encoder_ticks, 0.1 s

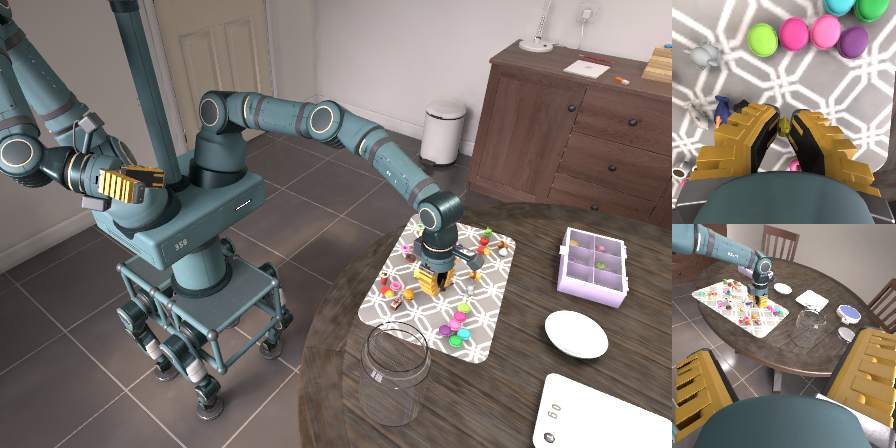R joints 26 -20 -4 140 77 54 29, 400 -250 375, 77 59 -24, 64 -66 40, 87. L joints 2 75 18 38 140 -68 5, 768 131 56, 11 -1 -99, -19 -98 -1, 11. Torso joints 20. Camera 1011 -556 784, -48 62 -62, 79 61 0
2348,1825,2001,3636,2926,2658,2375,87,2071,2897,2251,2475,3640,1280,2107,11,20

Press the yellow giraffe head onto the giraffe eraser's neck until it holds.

2348,1824,2001,3636,2926,2657,2375,87,2104,2849,2289,2553,3621,1280,1936,9,20
